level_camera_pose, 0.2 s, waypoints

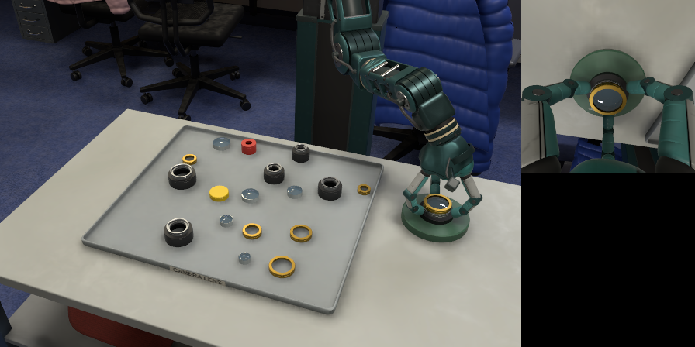R 334 717 841, 2 100 -2, -78 2 63, 59, tips 0 -37 144, 33 19 144, -34 19 144. Base. Camera 755, -1 60 80, 100 1 0
R584679460502600498422502563059t500500500i500500500m500500500 B500500500

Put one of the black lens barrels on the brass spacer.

R583674460502600498423502563067t500495506i503502505m497502505
